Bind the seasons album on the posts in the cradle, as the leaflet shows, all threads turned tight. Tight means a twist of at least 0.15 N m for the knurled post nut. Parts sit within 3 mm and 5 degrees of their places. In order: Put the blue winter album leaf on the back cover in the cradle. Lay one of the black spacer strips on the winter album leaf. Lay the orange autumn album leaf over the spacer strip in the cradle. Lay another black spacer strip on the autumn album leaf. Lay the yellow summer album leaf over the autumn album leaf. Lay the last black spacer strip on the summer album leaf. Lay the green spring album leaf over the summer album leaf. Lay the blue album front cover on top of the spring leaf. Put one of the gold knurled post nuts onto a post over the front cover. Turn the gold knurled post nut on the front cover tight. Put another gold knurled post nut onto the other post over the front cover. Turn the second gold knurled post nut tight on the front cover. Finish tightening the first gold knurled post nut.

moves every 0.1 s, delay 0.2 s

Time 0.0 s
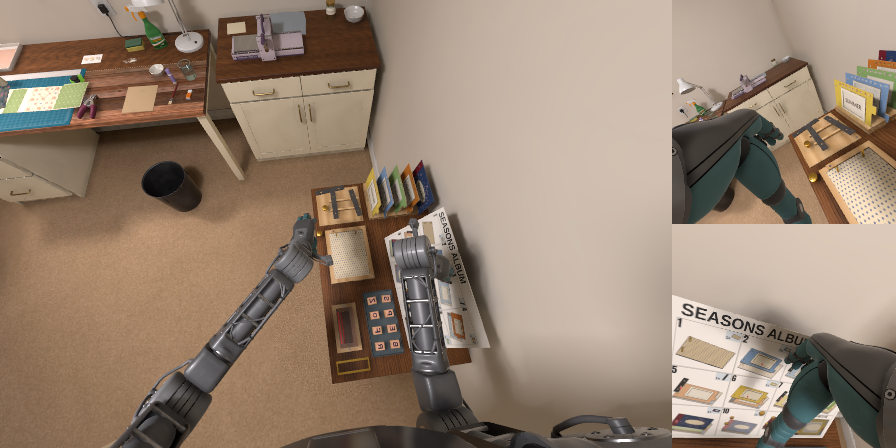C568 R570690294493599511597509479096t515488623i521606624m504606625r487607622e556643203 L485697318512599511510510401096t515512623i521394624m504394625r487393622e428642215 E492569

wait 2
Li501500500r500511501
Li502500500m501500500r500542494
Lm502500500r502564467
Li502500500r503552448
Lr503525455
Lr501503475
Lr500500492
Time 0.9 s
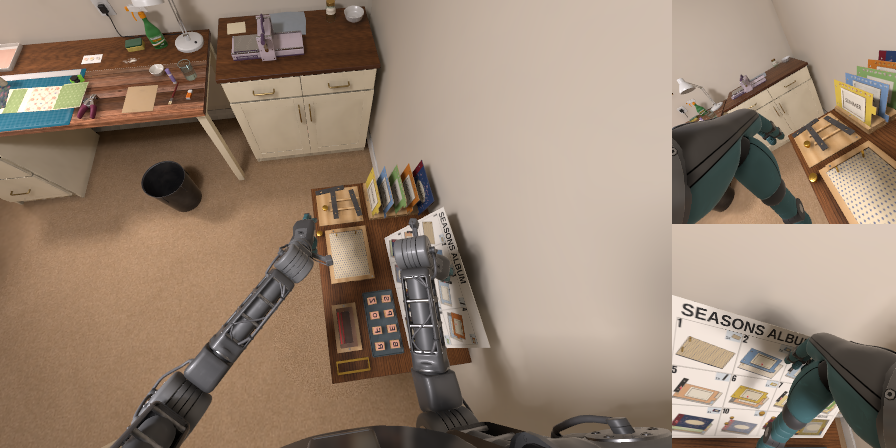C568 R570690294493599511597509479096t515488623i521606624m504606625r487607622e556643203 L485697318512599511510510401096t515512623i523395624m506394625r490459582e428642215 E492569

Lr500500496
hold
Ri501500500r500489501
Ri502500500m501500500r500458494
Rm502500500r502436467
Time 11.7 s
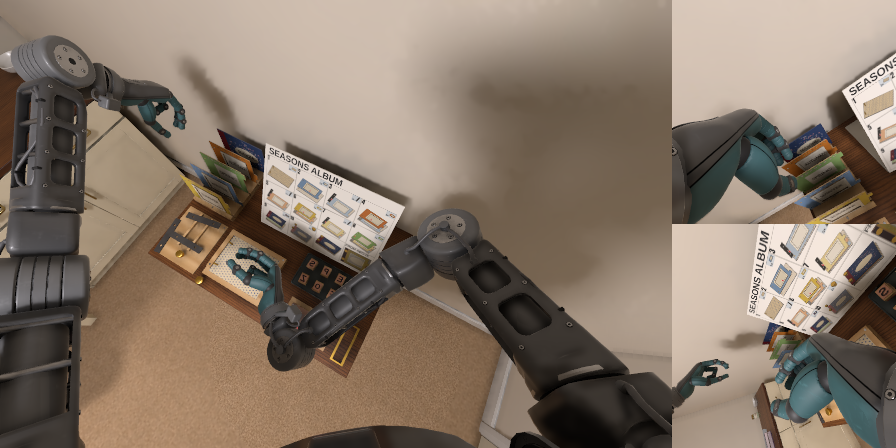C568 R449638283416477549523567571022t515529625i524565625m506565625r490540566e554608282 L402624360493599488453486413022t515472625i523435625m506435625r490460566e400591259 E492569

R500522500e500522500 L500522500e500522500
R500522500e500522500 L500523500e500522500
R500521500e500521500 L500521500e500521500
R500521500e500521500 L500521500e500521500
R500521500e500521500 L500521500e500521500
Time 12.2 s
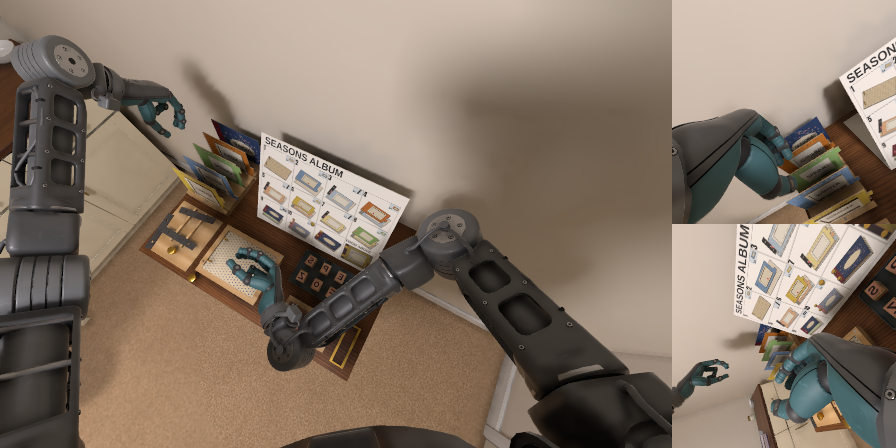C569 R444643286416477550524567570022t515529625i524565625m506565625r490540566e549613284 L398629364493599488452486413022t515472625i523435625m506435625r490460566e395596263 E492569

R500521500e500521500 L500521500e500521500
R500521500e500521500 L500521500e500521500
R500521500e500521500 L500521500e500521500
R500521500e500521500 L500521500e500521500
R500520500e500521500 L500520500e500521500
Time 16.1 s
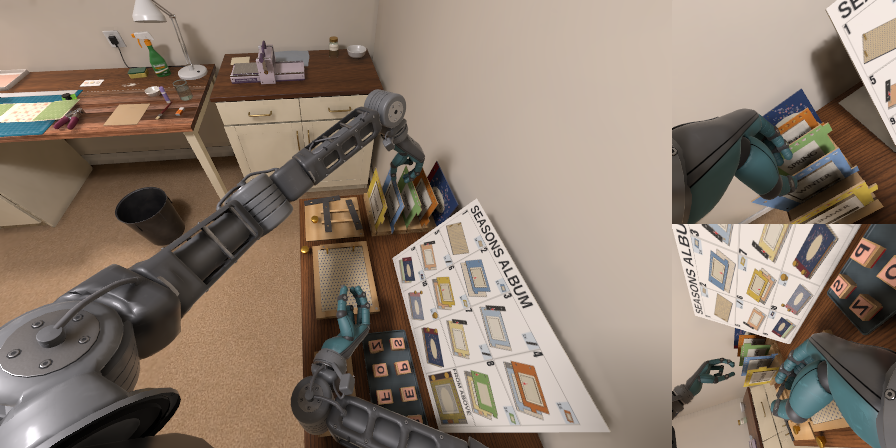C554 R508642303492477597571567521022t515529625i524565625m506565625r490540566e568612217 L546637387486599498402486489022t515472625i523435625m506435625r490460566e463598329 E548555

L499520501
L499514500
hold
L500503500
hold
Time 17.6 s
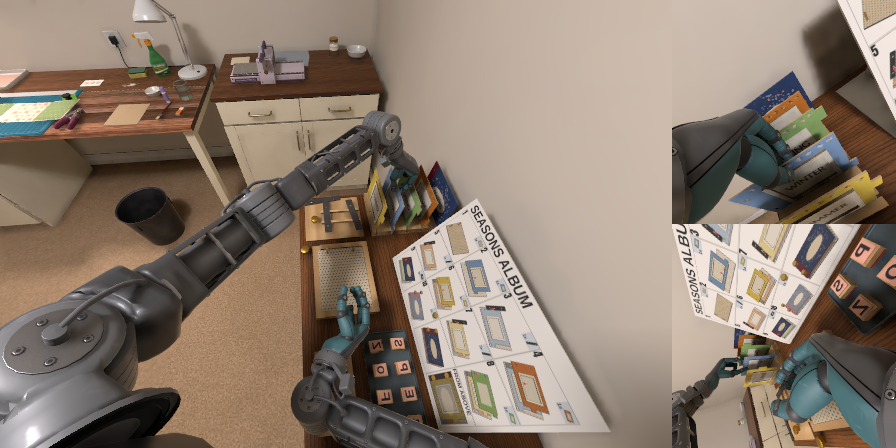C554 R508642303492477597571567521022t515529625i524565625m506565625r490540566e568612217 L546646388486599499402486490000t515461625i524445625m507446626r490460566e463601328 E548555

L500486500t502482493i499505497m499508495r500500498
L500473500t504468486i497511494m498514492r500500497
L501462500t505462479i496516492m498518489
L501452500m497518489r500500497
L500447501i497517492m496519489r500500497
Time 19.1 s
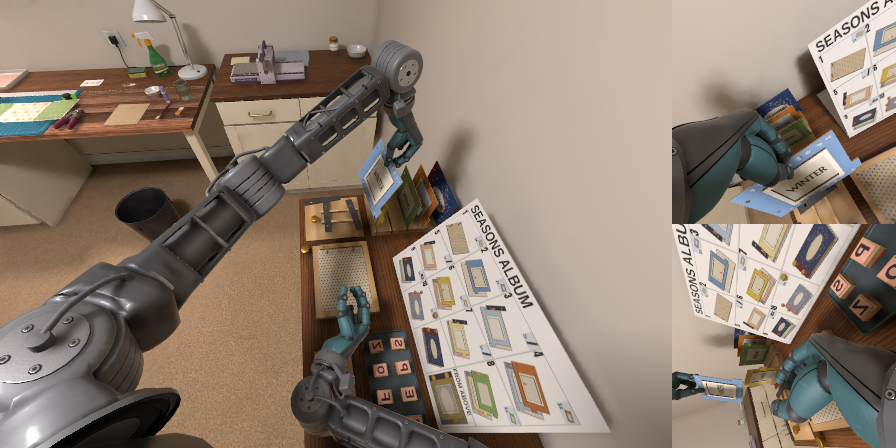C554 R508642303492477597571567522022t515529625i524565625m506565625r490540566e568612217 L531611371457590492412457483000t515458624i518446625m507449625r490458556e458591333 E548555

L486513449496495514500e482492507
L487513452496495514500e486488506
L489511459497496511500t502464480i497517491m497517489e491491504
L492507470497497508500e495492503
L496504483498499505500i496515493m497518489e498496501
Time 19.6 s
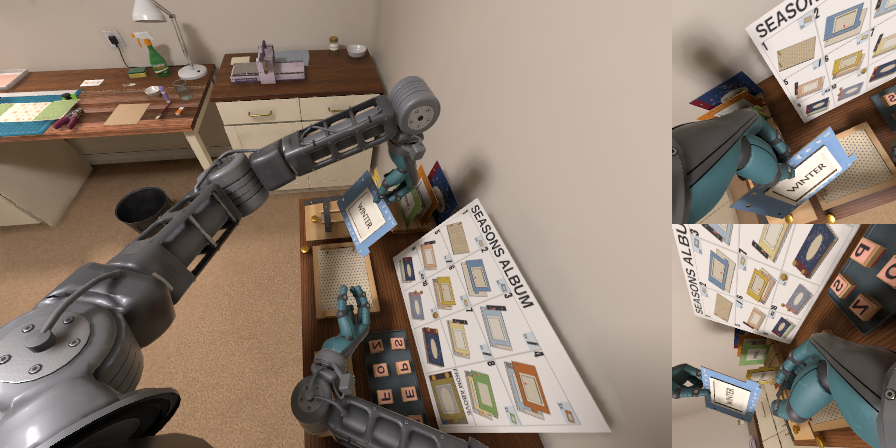C554 R508641303492477597571567521022t515529625i524565625m506565625r490540566e568612217 L524616347439577484425437479000t517458624i524447625m507448625r489457555e451588336 E548555

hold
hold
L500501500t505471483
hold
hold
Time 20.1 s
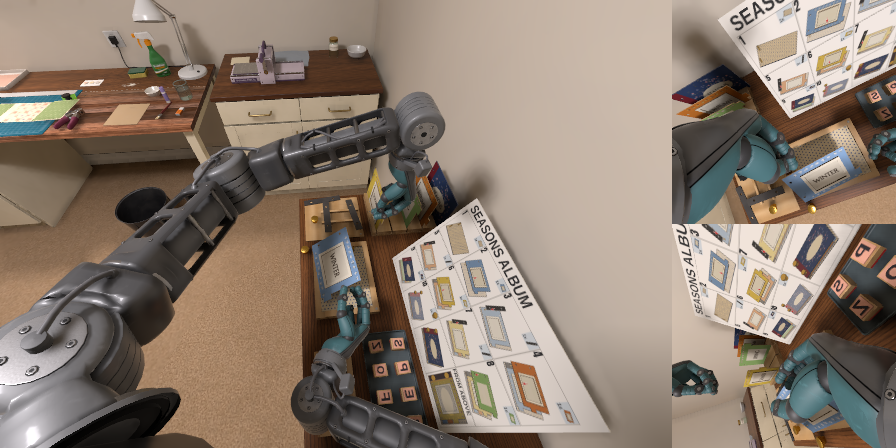C555 R506643301492477597571567521022t515529625i524565625m506565625r490540566e566613214 L521619340435574482429433480000t516449621i526454622m506449625r489457555e448588334 E548555

Lt503475484
Lt502482488m499508496
hold
Lt502483489i495508496m499507496
L497502501501504501500t502492495i496504498m499501498r501500502e496494502
L493505502502509501500t500510503i499495501m500490502r501502506e493489504
L488509504504516503500t499525506i500487503m500481504r500501507e488487504
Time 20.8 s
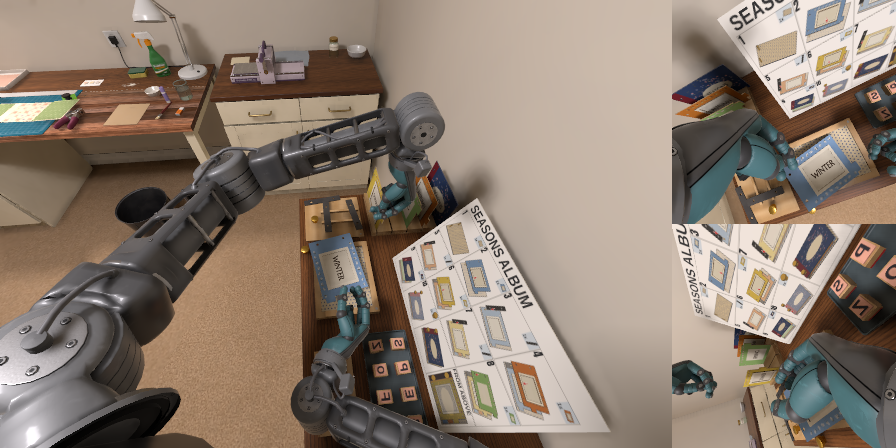C554 R508642303492477597571567521022t515529625i524565625m506565625r490540566e568612217 L522618343435574484428433480000t516441618i525453622m505458620r489457556e450587336 E548555

L485512505505521503500t500527507i502487503m500482505r500500507e487489504
L483514505506524504500t499527507i502488503m499482506r500501505e485494503
L481514505506525504500t498526507m499483507r500501504
L481513505506526504500t498526507i503489504
L481514506506526504500t498526507i503488504m499484507
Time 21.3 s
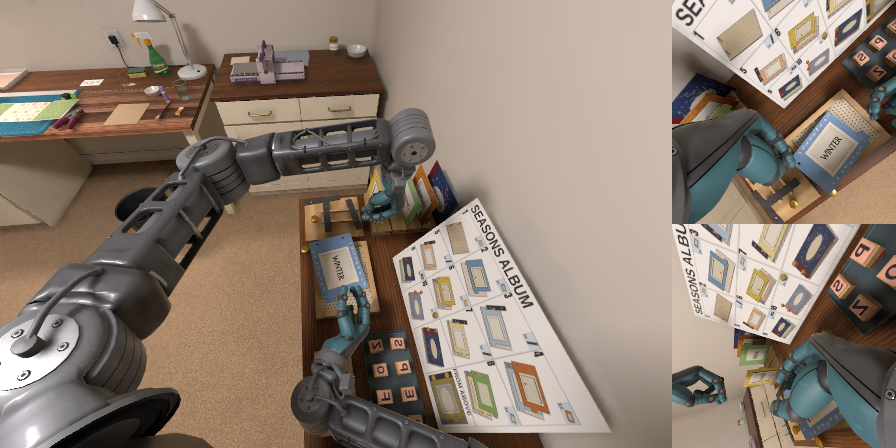C555 R506642301492477597571567521022t515529625i524565625m506565625r490540566e566613215 L512624344430570514429430500000t516444616i524449623m505454617r490459565e441583336 E548555

L480514506506525505500t497525507
L480514505506525505500t498513503i500496501m501493503
L480514505506525504500
L480514506506525504500t500500501i499500500m502500501
L479514506506525504500t501499501i499501500
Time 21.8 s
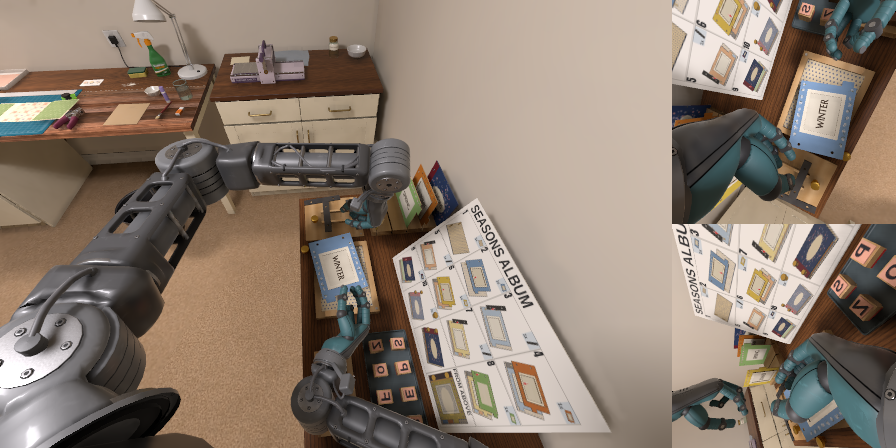C555 R506642301492477597571567521022t515529625i524565625m506565625r490540566e566613215 L503631348440562551440423522017t514469623i526437627m505438625r490459566e430584336 E548555

L479514506506525504500i499501499
L479514507506525504500i499501499
L479514507506525504500i499500499
L479514506506525504500
L479514503506525504500t501499500i499500500
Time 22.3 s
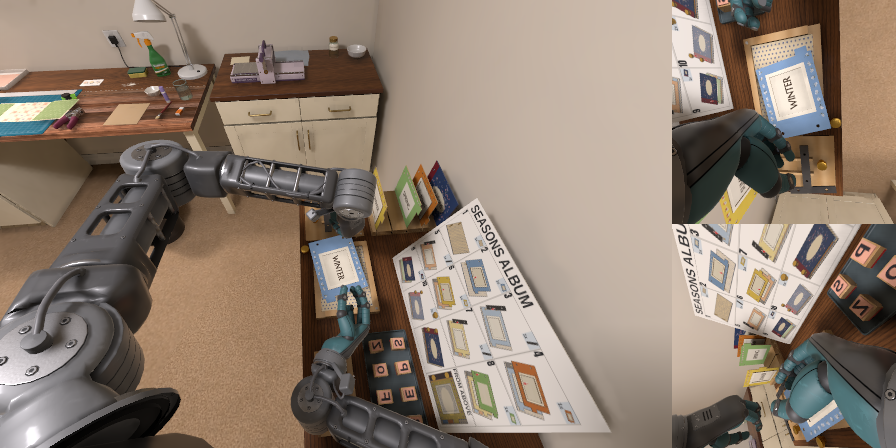C554 R508641303492477597571567522022t515529625i524565625m506565625r490540566e568612217 L495637355465551579459416536015t514468624i525439626m506438625r490459566e417583336 E548555

L480514499506525504500
L482513495507525504500
L483513491507525504500
L483513490506525504500
L483513490506525505500
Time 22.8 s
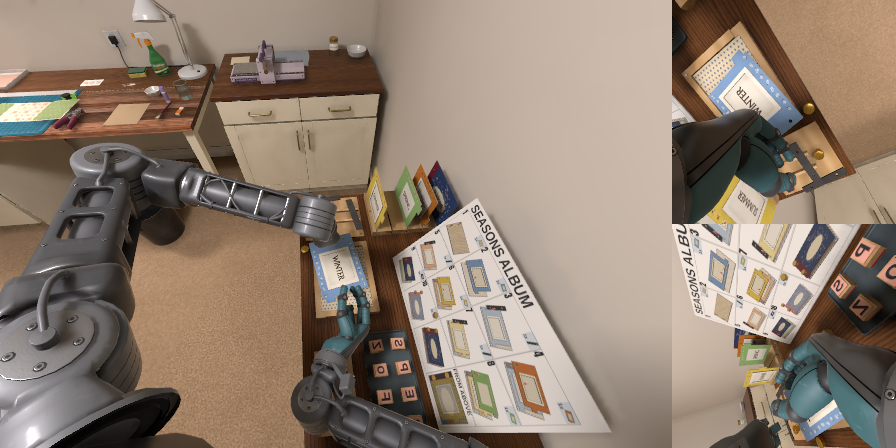C554 R508641303492477597571567522022t515529625i524565625m506565625r490540566e568612217 L487643354500540592483410539014t515468624i524439626m506438625r490459566e400580330 E548555

L483513490506525505500
L484512490506526504500
L484512491506526504500
L483513491506525504500
L484513492506525504500
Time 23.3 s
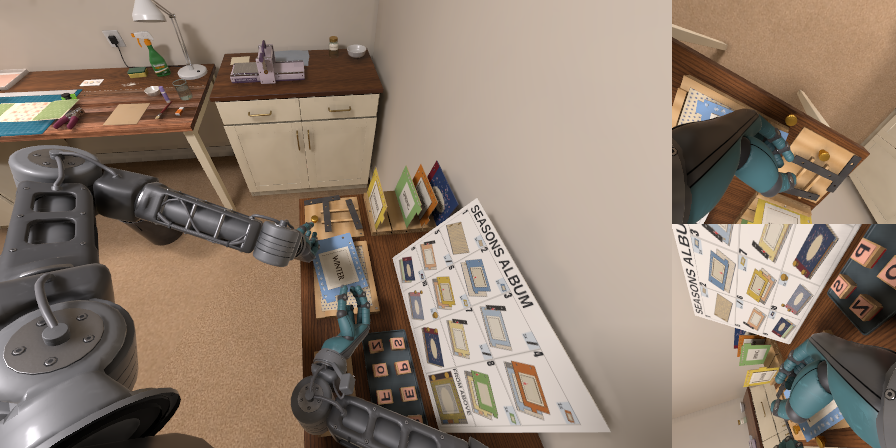C555 R506642301492477597571567521022t515529625i524565625m506565625r490540566e566613215 L478650347539532587507405532014t515468624i524439626m506438625r490459566e384575320 E548555

L484512492506525504500
L484512492506525504500
L487514492506525504500
L492516493506524504500
L498518494506524504500
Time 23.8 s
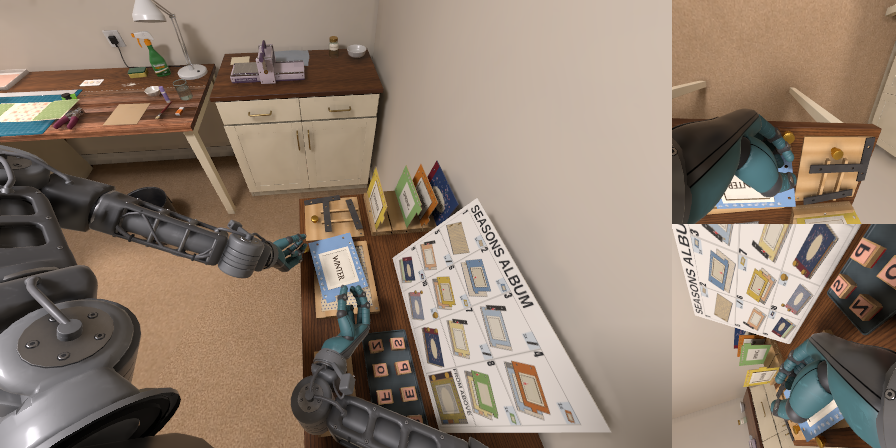C554 R508641303492477597571567522022t515529625i524565625m506565625r490540566e568612217 L473656344570528566524404514014t515468624i524439626m506438625r490459566e376566313 E548555

L503519495505523504500
L504518495504519503500
L504514497503514502500
L502508498502507501500
hold
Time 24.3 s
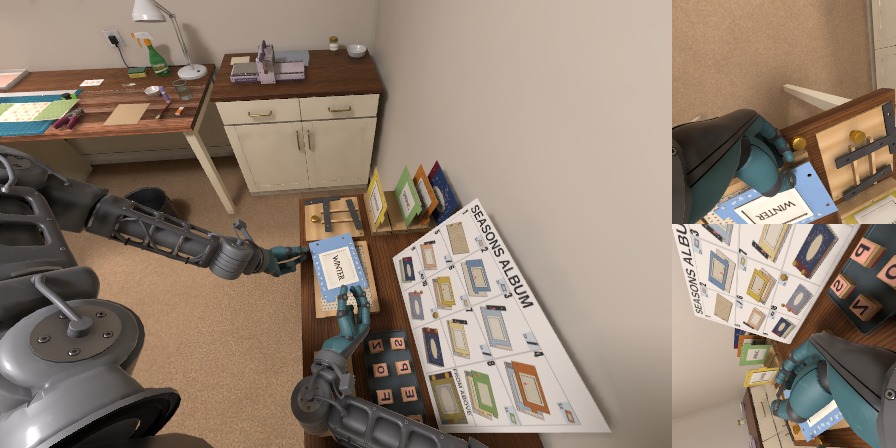C554 R508641303492477597571567521022t515529625i524565625m506565625r490540566e568612217 L475664340588528539532405496014t515468624i524439626m506438625r490459566e377567314 E548555

hold
L500500500500500500500
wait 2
L503501501
L507502503
L511503504
L512503505501500500500
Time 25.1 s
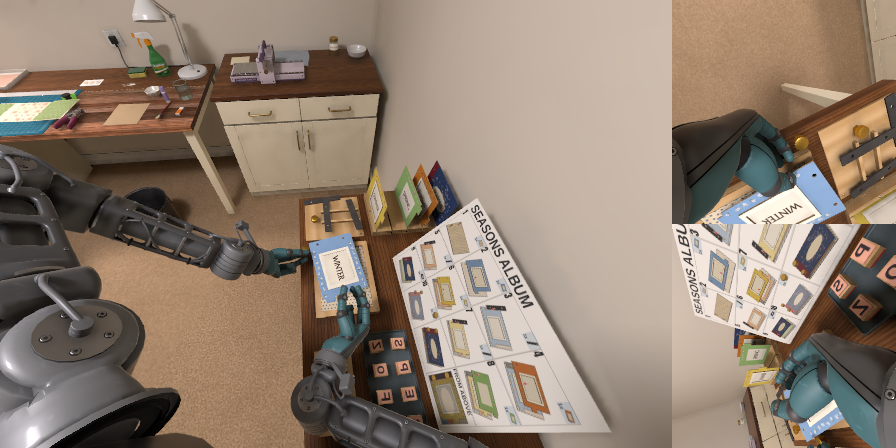C554 R508641303492477597571567521022t515529625i524565625m506565625r490540566e568612217 L476665341588528538532405495014t515468624i524439626m506438625r490459566e378568315 E548555

L512503504
L511502504
L509500503
L507499502
L504500501
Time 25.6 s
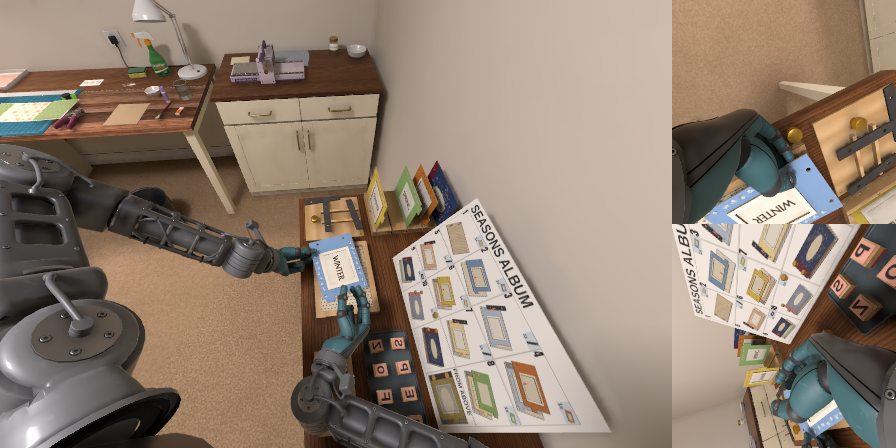C555 R506642301492477597571567521022t515529625i524565625m506565625r490540566e566613215 L480668340588528538532405494014t515468624i524439626m506438625r490459566e379573316 E548555

hold
Lm501499501
Lt500496500i500506500m500503501
hold
Lt500496500i500506499m500504500
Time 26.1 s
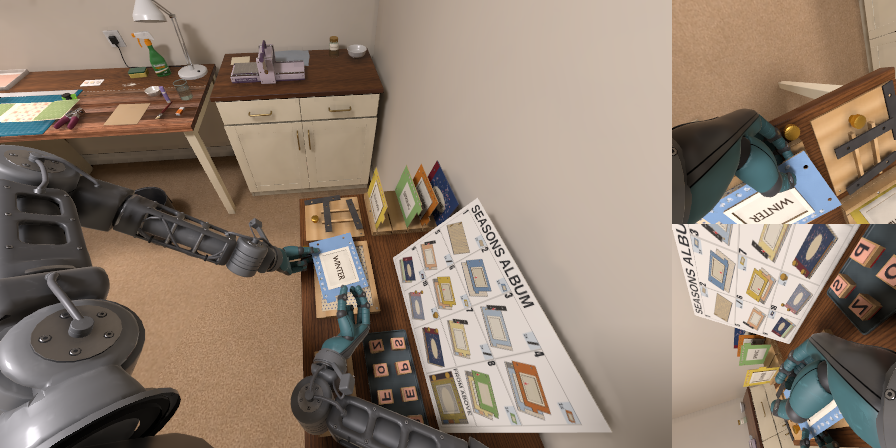C554 R508641303492477597571567521022t515529625i524565625m506565625r490540566e568612217 L482667343588528538533406494012t515467624i524440626m506440625r490459566e382572318 E548555

Lt500496500i500507499m500505499
Lt500496500m500505500
Lt500496500m500504500
Lt500501500i499500500m500504500
Lt501487495i498506497m500504497r500500499
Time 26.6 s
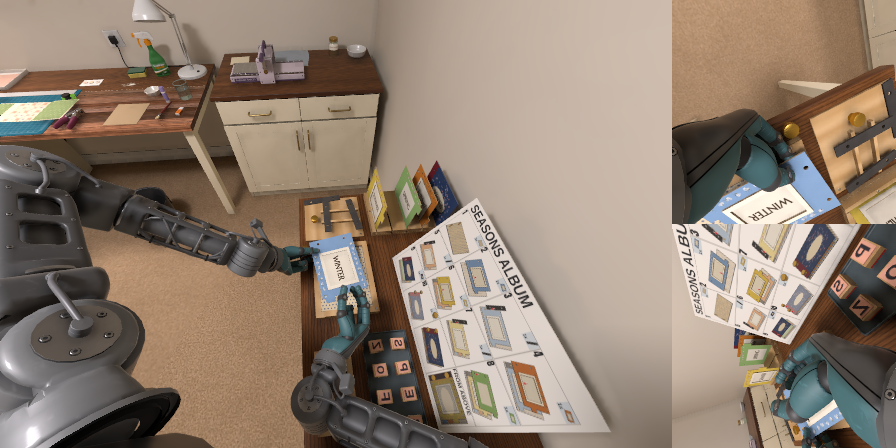C555 R506642301492477597571567521022t515529625i524565625m506565625r490540566e566613215 L481667341588528538532406494000t515462625i525448626m506446625r490459566e380574316 E548555

Lt503473488i496513495m499510494r500500497
Lt505463480i495518491m498514490
Rm500499500 Lt505466481r500500497
R498501499499500504500 L500498500i495519491m498516491r500500497
R497502498498500508500 L500496500t504467482
R495503497497500512500 L501493500r500500497
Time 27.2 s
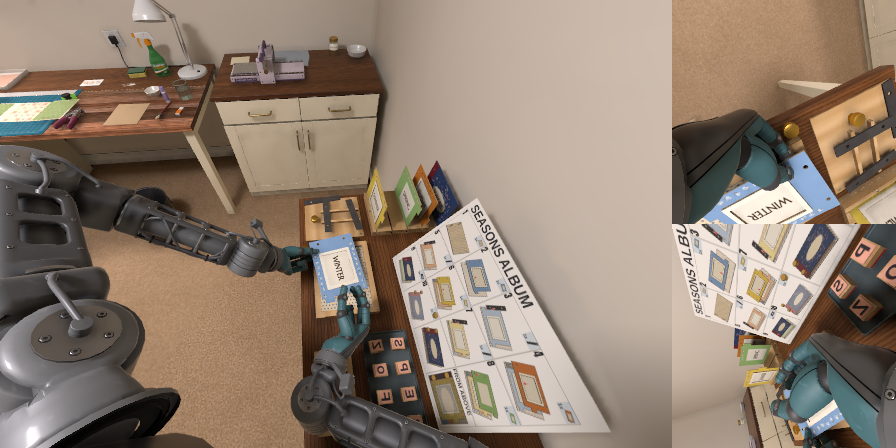C555 R506642301492477597571567521022t515529625i524565625m506565625r490540566e566613214 L481667341588528538532405494000t516459623i524448625m508448624r490459563e380573316 E548555

R493503497496500515500 L502492500499501500500
R492503497495501517500 L502490500498501499500r500499497
R492504497494501518500 L502488501497501497500
R492504497495501519500 L502487501495501496500
R492504496495500519500 L504486501494502495500t506467482r500499498
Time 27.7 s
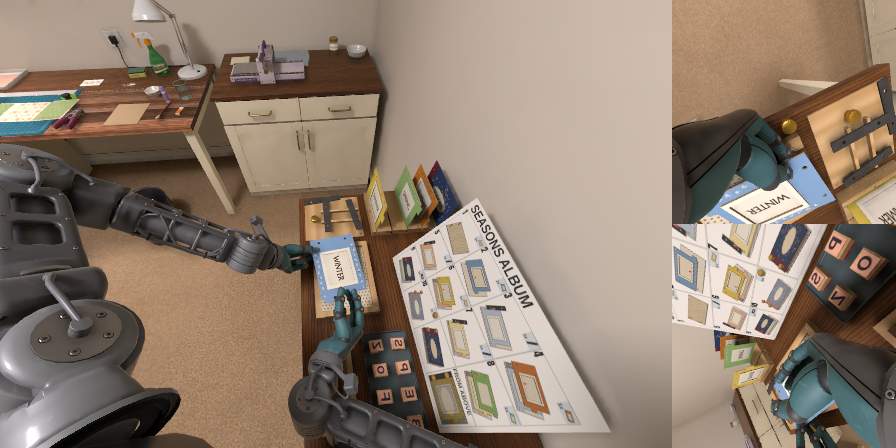C555 R503644300498483598553584516021t515529625i524565625m506565625r490540566e566617211 L481664341589528537531405495000t514459623i523449625m506447625r490459559e378571315 E548555

R493504496495500518500 L505486501495502495500
R493504496495500518500 L506486501496502496500
R493503497495500518500 L508486502497501497500
R492503497495501518500 L508487502497501498500e498501498
R493504497495501518500 L507490501498501498500e498501498
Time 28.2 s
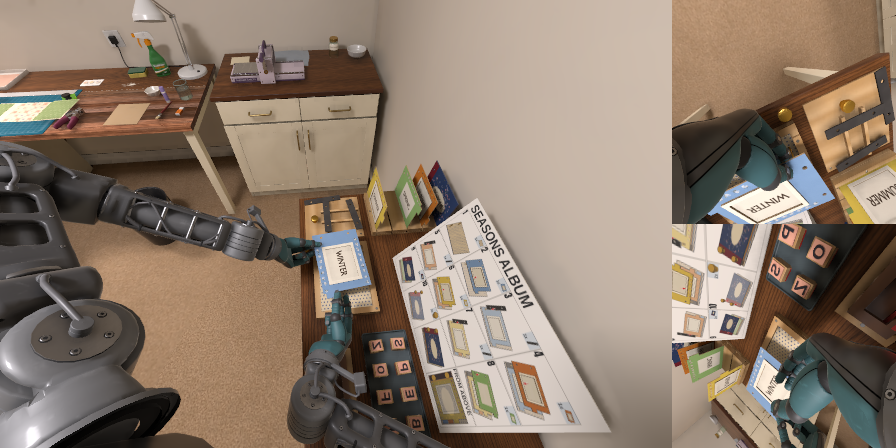C554 R502646300503492600523597507021t515529625i524565625m506565625r490540566e568620208 L486656343592524532524403502000t514459623i523449625m506447625r490458556e378566315 E548555

R492504496495500519500 L506492501498500498500
R493505497495500518500 L503496500499500499500
R495507497495500516500
R495509498496500512500
R497510498498500508500
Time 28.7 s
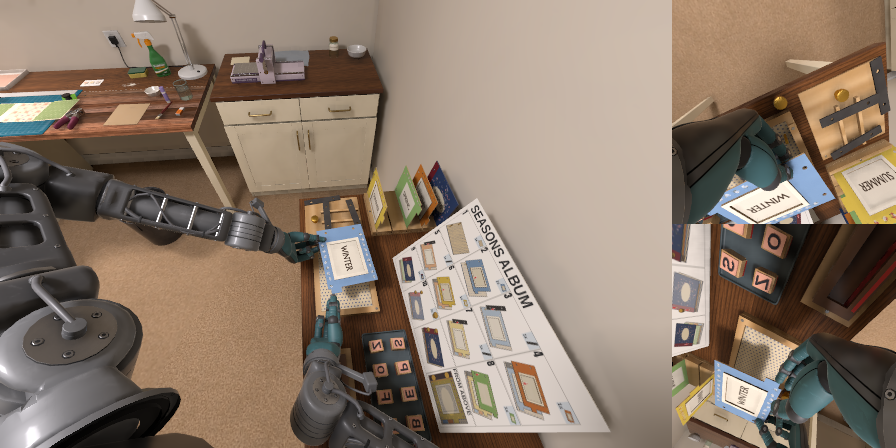C554 R498649299505502600491600498021t515529625i524565625m506565625r490540566e569624203 L489652344592522531522403505000t514459623i523449625m506447625r490458556e378567315 E548555

R499507499
hold
hold
R500503505502501497500
R500505510504502495500
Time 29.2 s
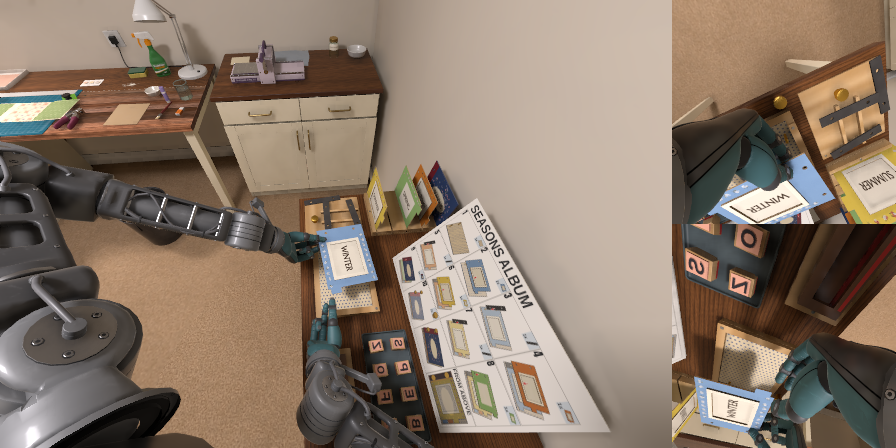C554 R497652298505506600482598495021t515529625i524565625m506565625r490540566e569625201 L489652344593522531522403505000t514459623i523449625m506447625r490458556e378567315 E548555

R500507516506503493500
R500507520506504492500
R501507522505503492500
R501504522504502494500
R502501519 Lt505468483r500499499
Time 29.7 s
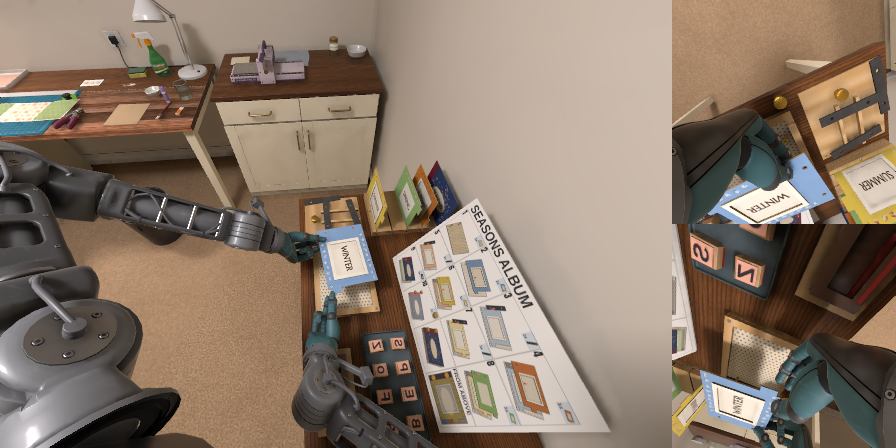C554 R497654305510497599492600504021t515529625i524565625m506565625r490540566e563627206 L489652344592522531522403505000t514459623i523449625m506447625r490458556e378567315 E548555

R502500515
R501499508
R501500503
hold
Rt500506500i500496500m500495500
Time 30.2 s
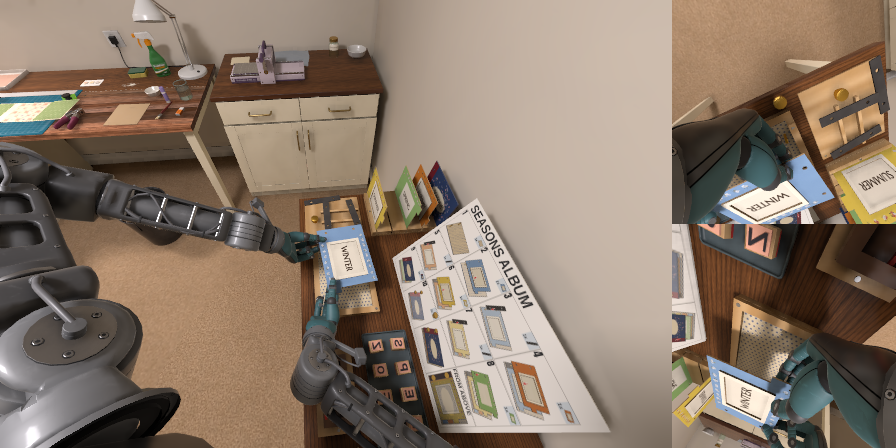C554 R498655312511494599496600507021t515529625i524565625m506565625r490540566e561626210 L489652344593522531522403505000t514459623i523449625m506448625r490457555e378567315 E548555

hold
Rt500506500i500496500m500495500
Rt500505500i500496500m500495500
Rt500505500i500496500m500495500
Rt500505500i500496500m500495500
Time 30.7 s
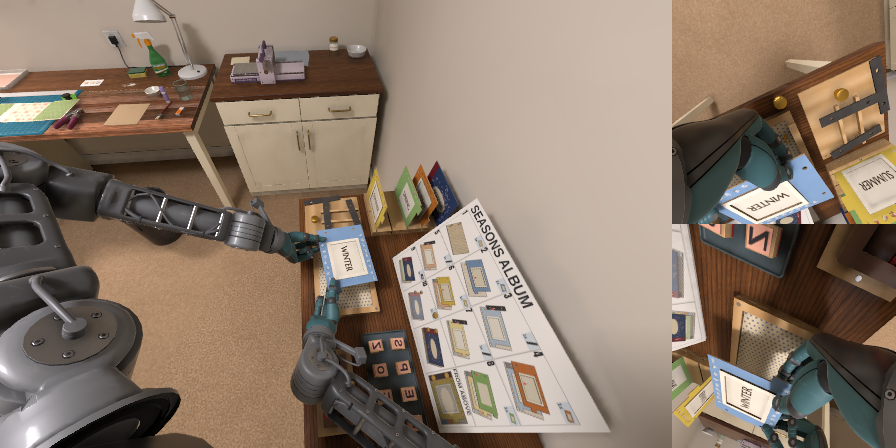C554 R498655312510494599496600506010t515535625i524561625m506559625r490540566e561626210 L489652344593522531522403505000t514459623i523449625m506448625r490457555e378567315 E548555

Rt500505500i500495500m500495500
Rt500505500i500495500m500495500
Rt500502499i500495500m500499499 Lt504475488i497514493m499512493
Rt500502499i500496500m500498499 Lt501491497i499505498m500504498
Rt502516494i498494498m500492496r500500499 L500500500t500501500i501499500m501499500
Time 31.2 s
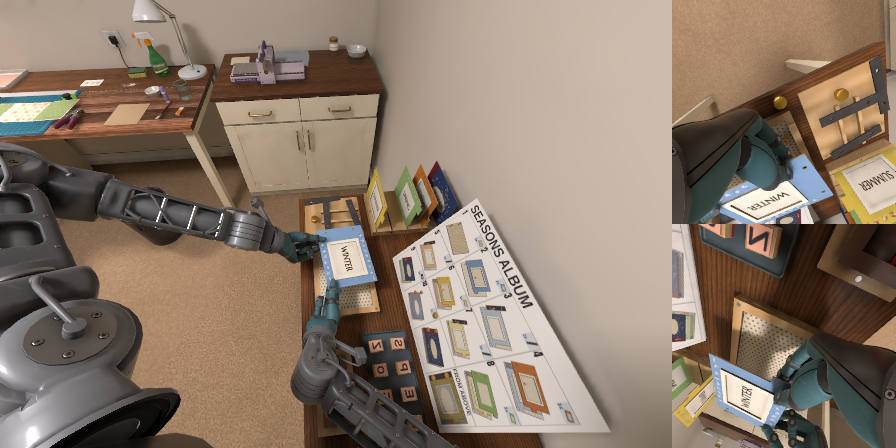C554 R498655312511494599496600506000t515539625i524554626m506553626r490540566e561626210 L489652344592522531522403505000t514459623i522449625m504448624r490457555e378567315 E548555

Rt503530486i497489494m499486493r500500497 Lt501502500i501496500m503497500
Rt505539479i496483491m498483490 Lt501504500i500494500m501495500
Rt505537479r500500497 Lt501511500i500486501m501487500r500502504
Rm498483490r500500497 Lt501510500i501488500r500503506
Rm497482489 Lt501507500i501492500m501493500r500502508
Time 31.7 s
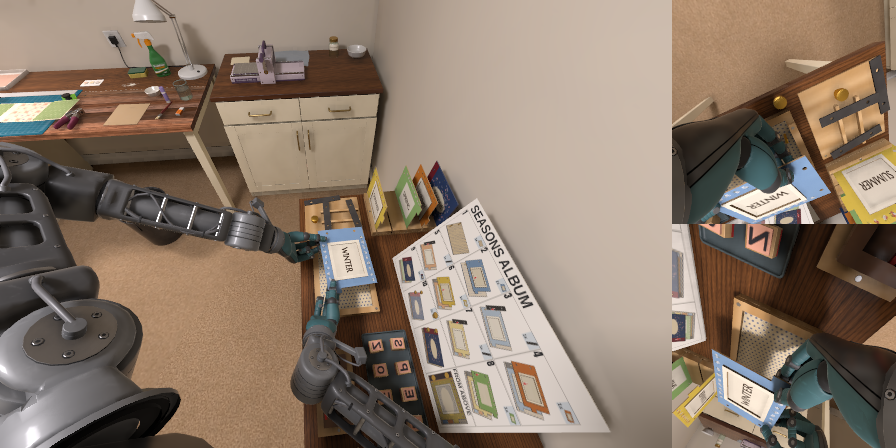C554 R498655312510494599496600506000t516542624i527552625m507552625r490540563e561626210 L489652344593522531522403505008t514465624i522442625m506441625r490457556e378567315 E548555

Ri492486493r500500497
Li501500500r500500505
Ri494484492r500501497 L499500500m500501501
L494500499
Ri501480491m498484491r500501498 L488500498
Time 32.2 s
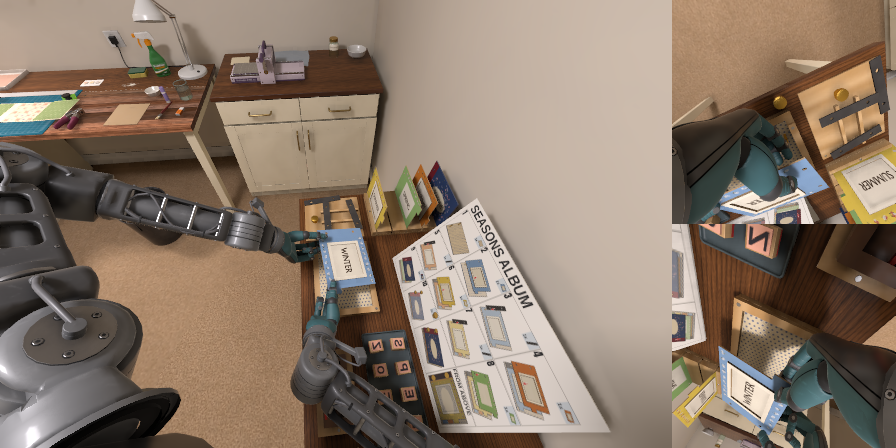C554 R498655312511494599496600506000t516543624i518555625m506551625r490541559e561626210 L489652344593522531522403505023t515472624i524435625m506434625r490459565e378567315 E548555

L483499498498498500500
R499500500500501500500t503535481r500501498 L481499499496496500500
R498499498498502499500 L485498502494492499500
R495499496495504498500t500535480i497482491m498484490r500501499 L490498506491488499500
R492499494491505497500 L495497509489486498500
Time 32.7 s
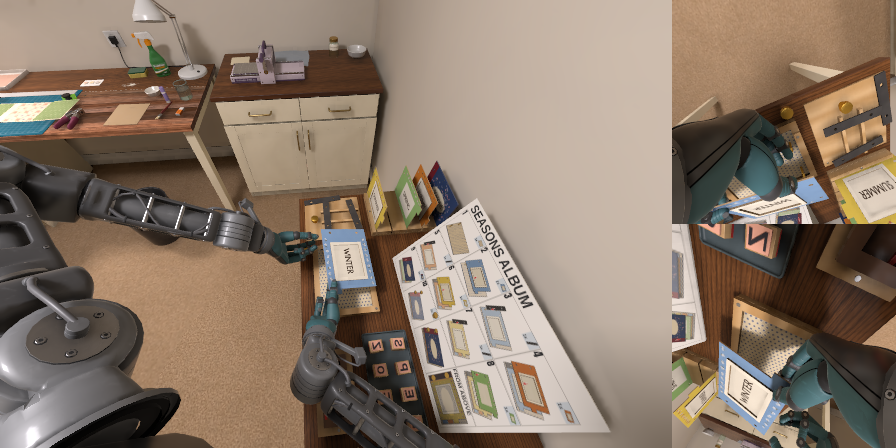C554 R498655312512495599496600505000t518542624i523554625m507551625r490542556e560626210 L481651344591523535521403511022t515472624i524435625m506435626r490459566e374562311 E548555

R491501493489506497500e481507507 L497497511488485498500
R492505494490506497500e479511502 L497496511488485498500
R495509495493505498500e482512498 L497496510488485498500
R498509498e488510496 L497496510488485498500
R500508500t500535481i499481491r500501500e492509494 L498496511488485498500
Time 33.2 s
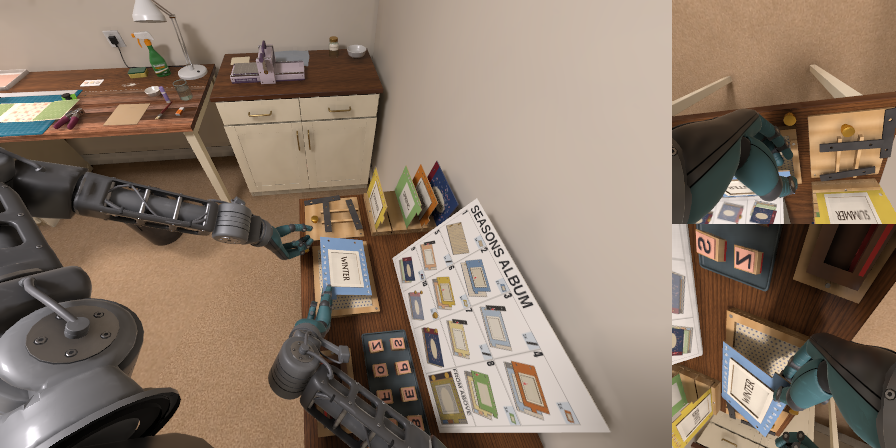C554 R494657309521509597501600490000t517543624i521555625m506551625r490543556e552629212 L478650349580529552511407535022t515472624i524435625m506435626r490459566e374561310 E548555

R500506500500500500500e495506495 L498497511487485499500
L498497511487484499500
Rt499534481m499485491 L499497511488484498500
L500496511488485498500
L501497510488485498500
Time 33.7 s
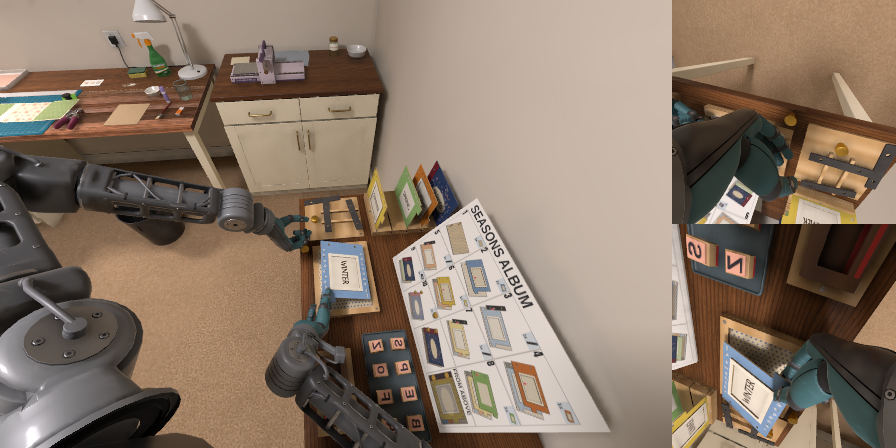C554 R494660309521510597501599489000t517543624i520555625m506551625r490543556e549632211 L477648355565540565496417555022t515472624i524435625m506435626r490459566e375562311 E548555

L502498509488485498500
Rt498534480 L504499508488485498500
L505498508488485498500
L505498508488485499500
L505498508488484498500
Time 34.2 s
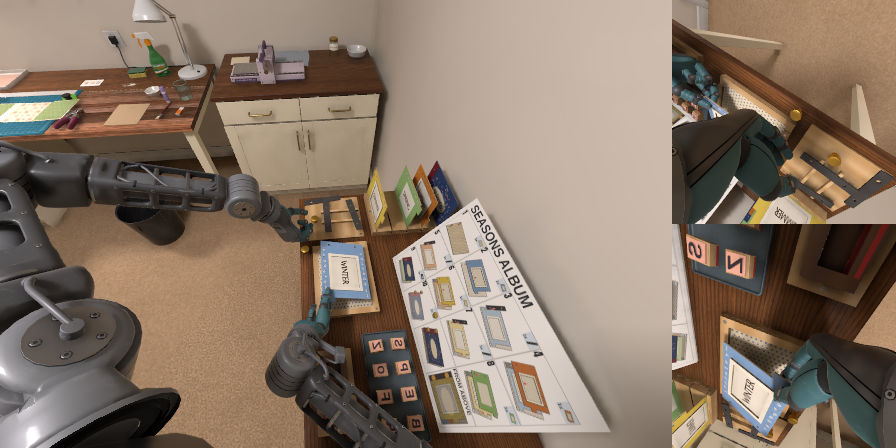C554 R494660309521510597501599489000t516543624i520555625m506551625r490543556e550632211 L477648360549552570477431568022t515472624i524435625m506435626r490459566e377564313 E548555

L505499508488484498500
Rt497534481 L505499509488485498500
L505499509488485498500
L505499509488485498500
L505499508488485498500
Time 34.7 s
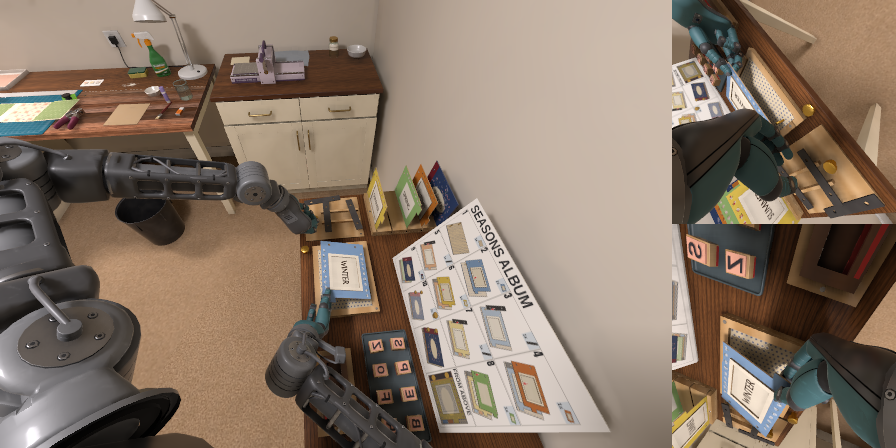C554 R494659309521510597501599489000t516543624i520555625m506551625r490543556e550632211 L479648364532565569455447572022t515472624i524435625m506435626r490459566e380567317 E548555

L505498509488485498500
Rt496534481 L505498509487485498500
L505499509487485499500
L505499509488485499500
L505499510488484498500
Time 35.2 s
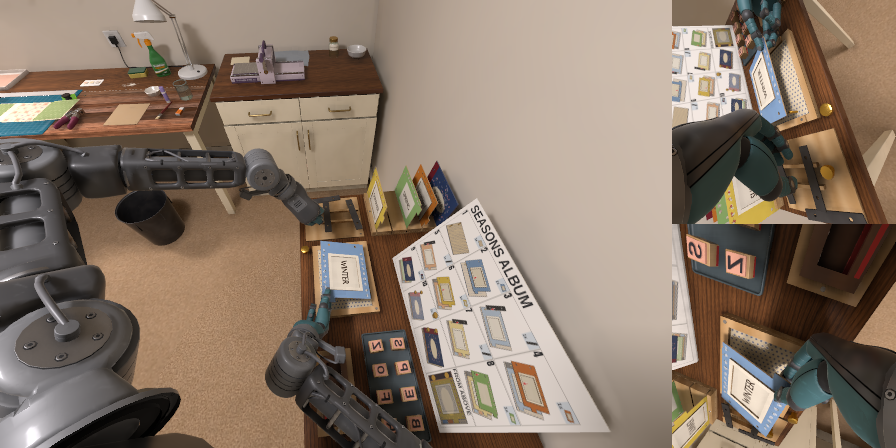C555 R492660306521510597501599489000t516542624i520555625m506551625r490543556e547633208 L479648366517579559435464567022t515472624i524435625m506435626r490459566e382572318 E548555

L504499510488484498500
L504499510488485498500
Rt495534481 L505499509488485498500
L505499510488485498500
L505499510488485498500
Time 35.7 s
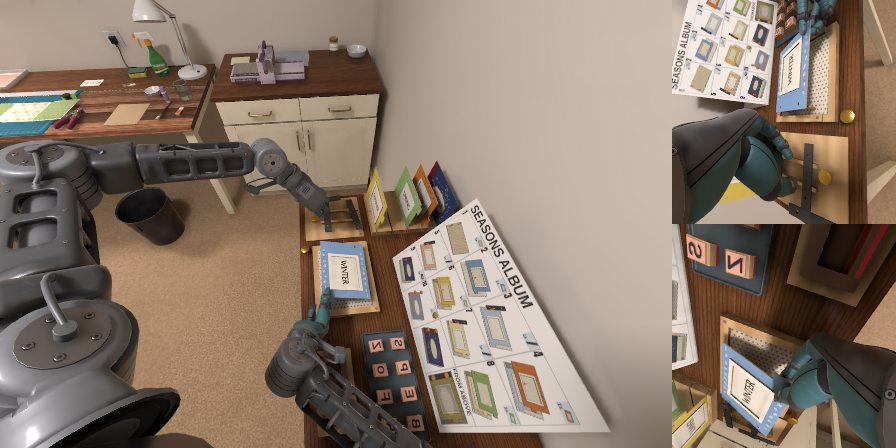C554 R494659309521510597501599489000t515542624i520555625m506551625r490543556e550632211 L483648372506590544417480552022t515472624i524435625m506435626r490459566e388574323 E548555

L504500509488485498500
L505502508488484498500
L507503508488484498500
L508505507488485498500
Rt494534480 L509507506488485499500
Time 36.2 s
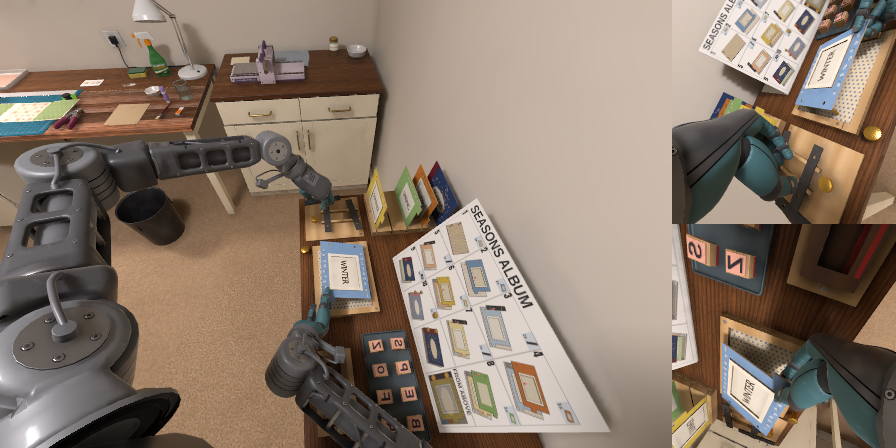C554 R494660309521510597501599489000t515542624i520554625m506551625r490543556e550632211 L485648376500597524405492531022t515472624i524435625m506435626r490459566e392577326 E548555

L509508504488485499500
L509507504489486498500
L508506504491488498500
L505504504493491499500e506501503
L503502502
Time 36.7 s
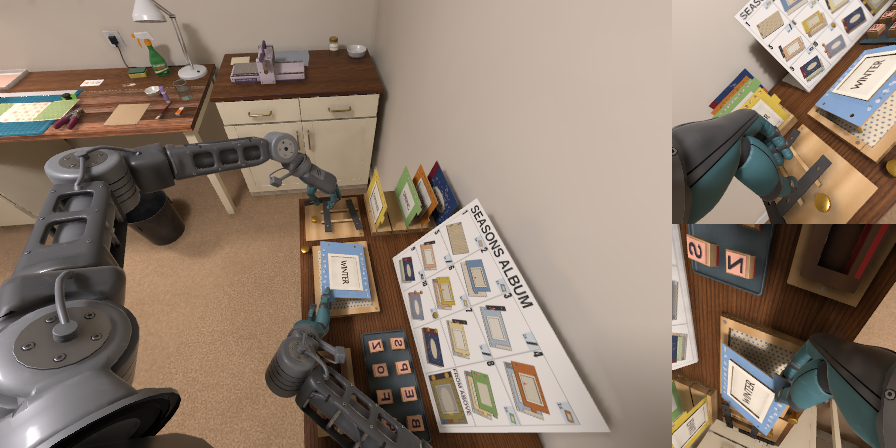C555 R492660306521510597501599489000t515542624i520554625m506551625r490543556e547633208 L488653376499600504400499508022t515472624i524435625m506435626r490459566e395582326 E548555

L501501501499498500500
hold
hold
hold
R500498501500500499500e498502499
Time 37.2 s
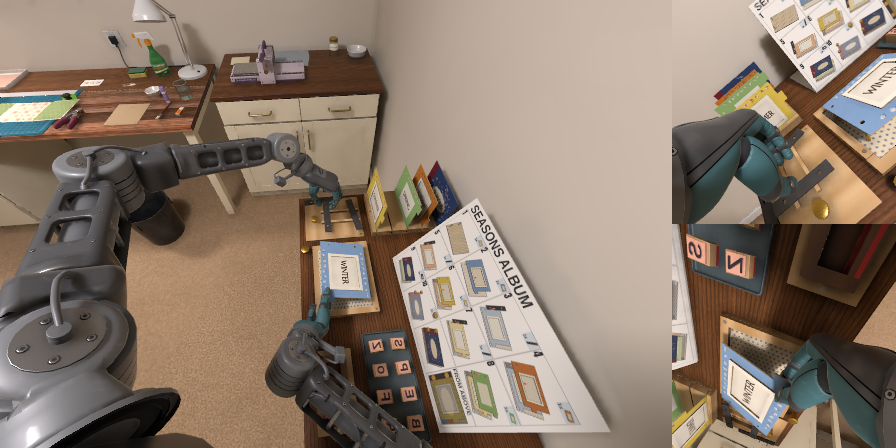C554 R494659309521510597501599489000t515542624i520554625m506551625r490543556e549632211 L491653378499600501400499503022t515472624i524435625m506435626r490459566e398581329 E548555

R500497500500500497500e495504498
R500499500499499494500e491507496
R500502500499498490500e488509495
R500505500499497488500e487509494
R500505500499497488500e487509494
R500505500499498489500e489507495
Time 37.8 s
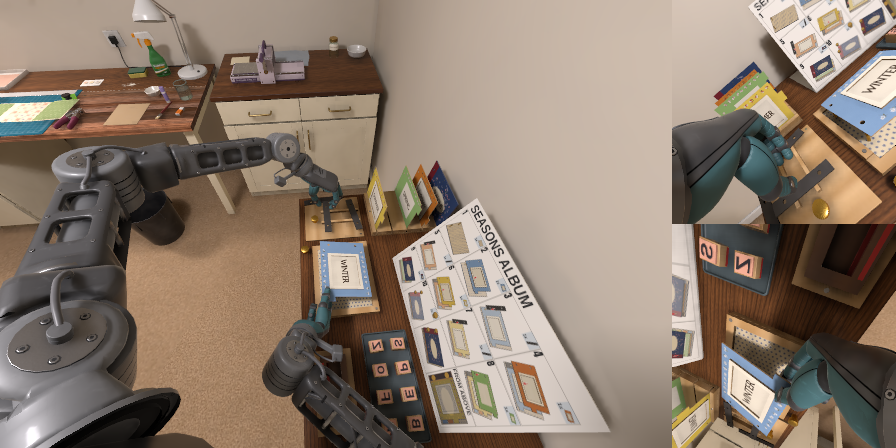C555 R492660306520509597511599488000t515542624i520554625m506551625r490543556e543636206 L489653376499600501400499503022t515472624i524435625m506435626r490459566e396582327 E548555

R500504500499499491500e491505497
R500502500500499495500
hold
hold
R500502500500501499500e496503498
